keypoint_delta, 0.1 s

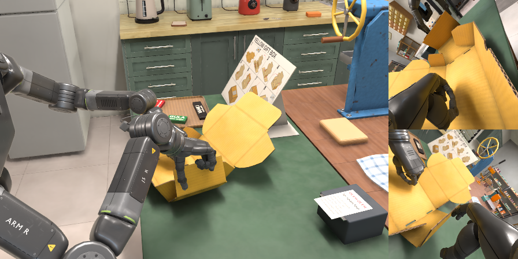R -10 561 763, 17 98 -1, 68 -11 73, 76, tips 15 1 124, 23 92 125, 6 92 126, -10 40 66, -21 39 60. L -78 672 991, 18 98 8, -71 7 70, 0, tips 17 -40 105, 20 -50 106, 7 -44 67, -10 -42 59, -22 -40 54. Base. Camera 688, -1 49 87, 100 3 0

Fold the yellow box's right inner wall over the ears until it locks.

R500462524493498494488503511t500501500i500500500r500500500l500500500 L498502531471505474473505476t503486490i504512491m500500497r500499498l500499498 B500500500
